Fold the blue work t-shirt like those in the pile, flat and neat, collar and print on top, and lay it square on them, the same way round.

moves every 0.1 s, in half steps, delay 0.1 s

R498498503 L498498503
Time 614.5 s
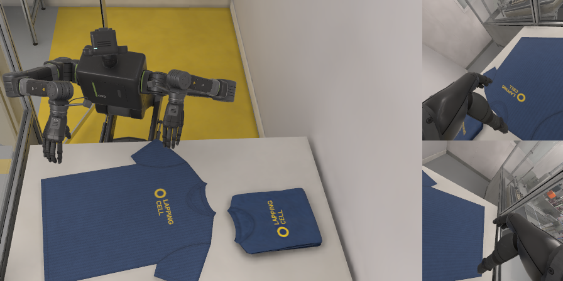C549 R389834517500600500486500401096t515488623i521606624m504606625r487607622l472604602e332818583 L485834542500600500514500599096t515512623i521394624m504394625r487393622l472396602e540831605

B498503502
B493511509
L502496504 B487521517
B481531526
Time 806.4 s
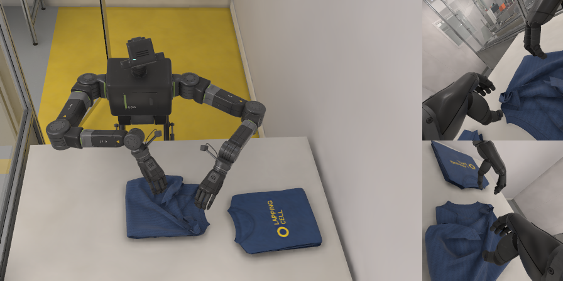C549 R474881514503600497570496429050t515514624i521579625m504579625r487579622l473582609e378846545 L521880497486596477551527581050t515486625i521421625m504421625r487421622l472418609e574856596

R440504449500478497500 L450500528506510495500
R443502449498478499500 L447500528506512495500
R446504451498478499500 L443502528506514495500
R451506455498476499500 L443502528506514495500e488490479
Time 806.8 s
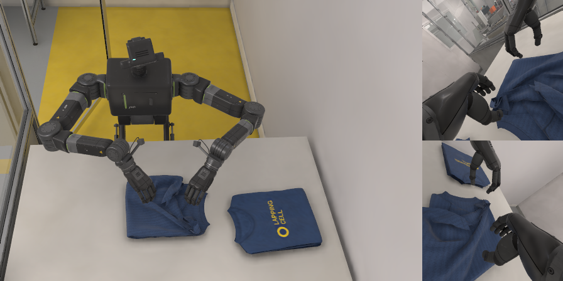C549 R462882503505600497580495440050t515514624i521579625m504579625r487579622l473582609e369851546 L511880503487597482558522578050t515486625i521421625m504421625r487421622l472418609e573855594

R456508458498476499500e483516503 L441502527506512495500e485488479
R463506463497478498500 L438502524508512496500e485490477
R472504467497478498500 L435502525508512496500
R480508473498478499500 L434504524506512495500
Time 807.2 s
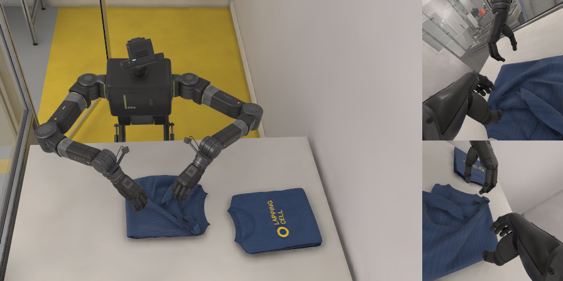C549 R455884495506600497588493453050t515514624i521579625m504579625r487579622l473582609e365854547 L499881507489599487566517573050t515486625i521421625m504421625r487421622l472418609e570853590

R485510477500482500500 L432508522506510492500
R488510479498486499500 L429510523506510492500
R490512480498488499500 L428512524507510493500
R491514481498488499500 L425514522507510493500
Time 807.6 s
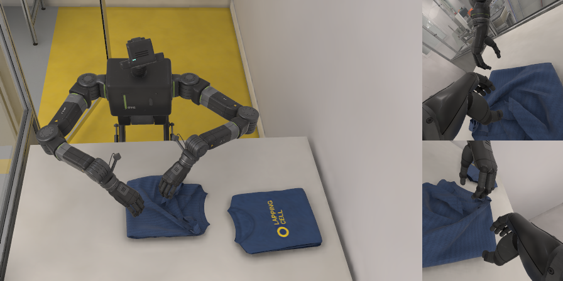C549 R452886490507600497593492464050t515514624i521579625m504579625r487579622l473582609e367857547 L486883512493599492572510569050t515486625i521421625m504421625r487421622l472418609e565852584

R491514481500488500500 L422518523506510492500e457492457
R492516484501488498500 L420520521505510494500e453490456
R492518487498488499500 L419522520505510494500
R494520488498488499500 L419524520505510494500
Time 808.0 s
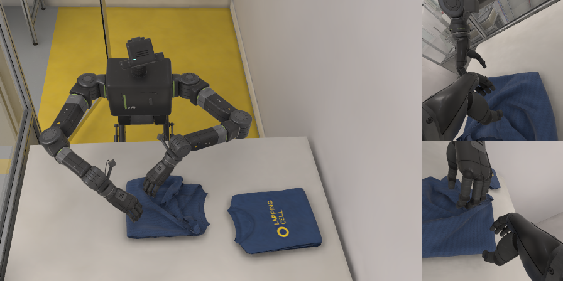C549 R450890486508600498596491473050t515514624i521579625m504579625r487579622l473582609e370859546 L471887516498600497577503564050t515486625i521421625m504421625r487421622l472418609e557850575

R495518489500490500500 L423524518505510494500
R497518493500490500500 L431522517506508495500
R498516496500492500500 L439520515506506495500
R498514499498492499500 L445518515504506495500
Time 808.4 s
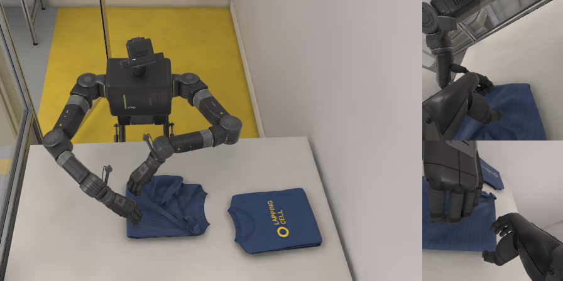C549 R450894484509600498598491480050t515514624i521579625m504579625r487579622l473582609e373861545 L456893520502600501580497559050t515486625i521421625m504421625r487421622l472418609e547851567

R498510499498494499500 L452516512502504497500e458498477
R499508502500494500500 L460512511502504497500
R499506502 L471508506
R500504503500498500500 L479506505501502498500
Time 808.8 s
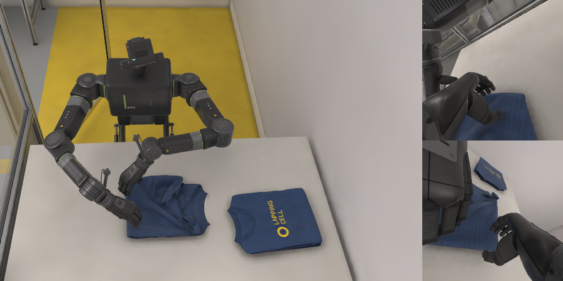C549 R449896483509600499598491484050t515514624i521579625m504579625r487579622l473582609e374863545 L447896522505600503582494557050t515486625i521421625m504421625r487421622l472418609e538850562

R500502503 L488504503500502500500
hold
hold
hold
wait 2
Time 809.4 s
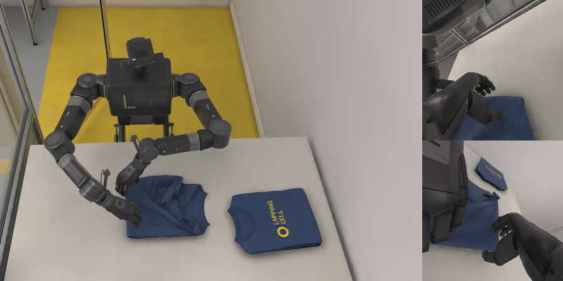C549 R449897483509600499598491485050t515514624i521579625m504579625r487579622l473582609e374864545 L445897522506600504583493556050t515486625i521421625m504421625r487421622l472418609e536851561

R503496502 L503498502
hold
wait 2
R499504502 L499502502
R500510500 L499508502
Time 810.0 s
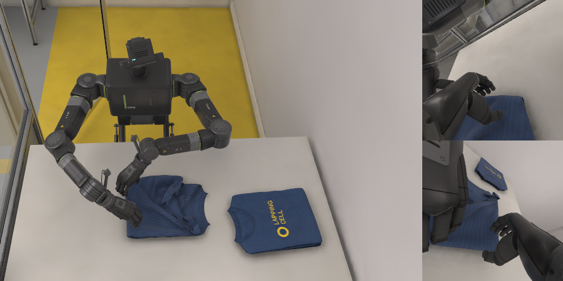C549 R450897483509600499598491485050t515514624i521579625m504579625r487579622l473582609e375863545 L445897522506600504583493556050t515486625i521421625m504421625r487421622l472418609e536851561

R500518500 L496518502
R502522501 L494524501
R499526502 L494528501
R499526502 L496526502
